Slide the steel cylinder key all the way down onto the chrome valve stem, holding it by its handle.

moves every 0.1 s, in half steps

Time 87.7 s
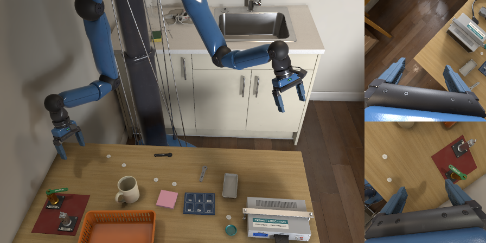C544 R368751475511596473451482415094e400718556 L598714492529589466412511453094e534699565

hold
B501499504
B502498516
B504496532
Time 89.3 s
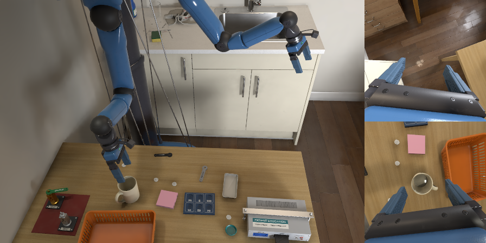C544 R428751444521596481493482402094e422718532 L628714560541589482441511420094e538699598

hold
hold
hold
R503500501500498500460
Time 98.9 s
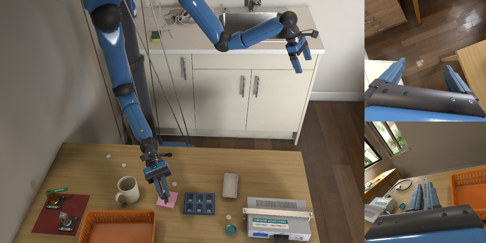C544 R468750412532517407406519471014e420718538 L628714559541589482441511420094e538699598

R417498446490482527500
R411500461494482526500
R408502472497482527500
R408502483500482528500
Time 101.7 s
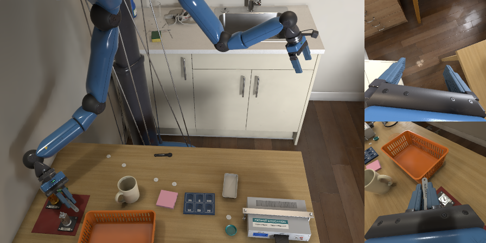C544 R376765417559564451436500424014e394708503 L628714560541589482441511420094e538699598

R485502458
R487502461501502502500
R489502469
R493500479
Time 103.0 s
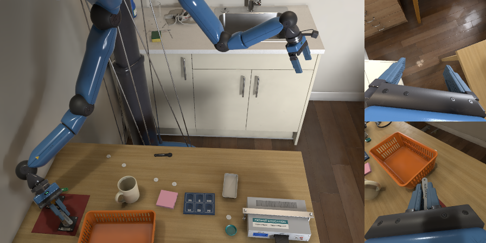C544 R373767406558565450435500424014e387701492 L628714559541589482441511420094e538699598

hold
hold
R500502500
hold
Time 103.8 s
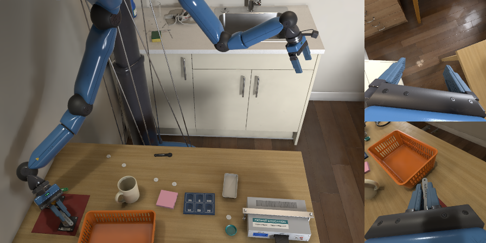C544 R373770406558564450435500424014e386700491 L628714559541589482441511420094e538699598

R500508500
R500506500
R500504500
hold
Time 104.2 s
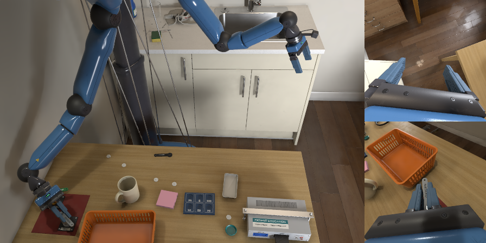C544 R373771406558565450435500424014e385699490 L628714560541589482441511420094e538699598

hold
R500500500500500500528
hold
hold
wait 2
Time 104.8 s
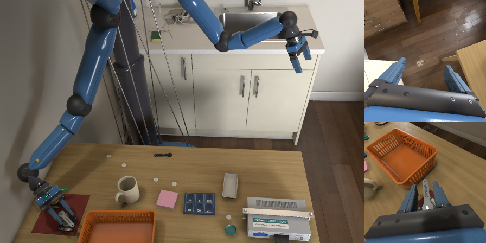C544 R373771406558565450435500424042e385699490 L628714559541589482441511420094e538699598

hold
R498494501
R498484501
R502466508500500500540
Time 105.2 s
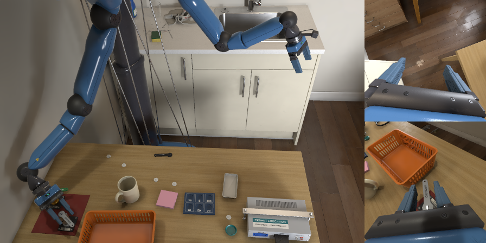C544 R373769406558565450435500424042e386700491 L628714559541589482441511420094e538699598

R508442518500500500540
R514430533499500498540
R522432552499500498540
R526446554499498498540
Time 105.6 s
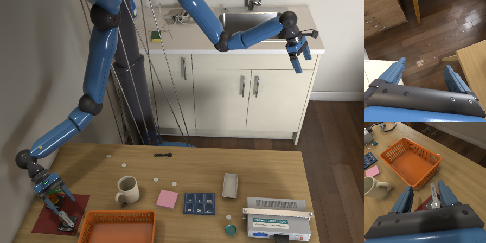C544 R375756413558565450435500424068e394708502 L628714559541589482441511420094e538699598

R520464539
R510482522
R502494508
R500498500500500500500
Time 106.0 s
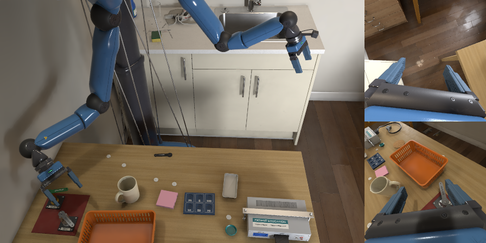C544 R378751419558564450435500424094e398711507 L628714560541589482441511420094e538699598

hold
hold
hold
hold
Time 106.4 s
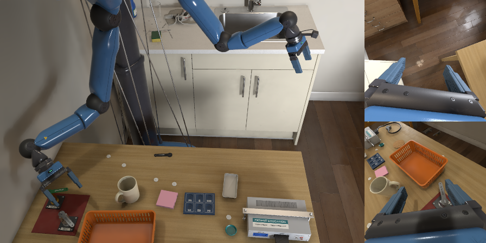C544 R378751419558564450435500424094e398711507 L628714559541589482441511420094e538699598

hold
hold
hold
hold
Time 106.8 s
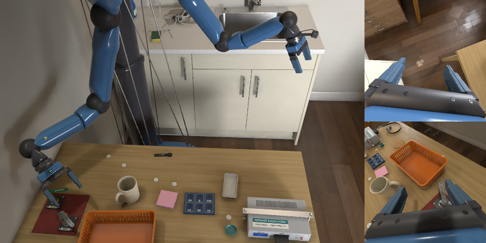C544 R378751419558564450435500424094e398711507 L628714559541589482441511420094e538699598

hold
hold
hold
hold
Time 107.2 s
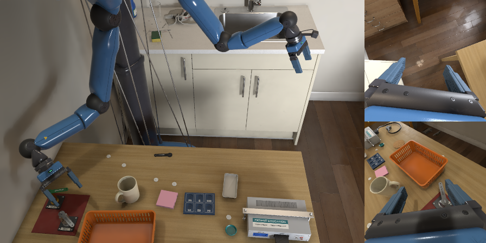C544 R378751419558564450435500424094e398711507 L628714559541589482441511420094e538699598

done
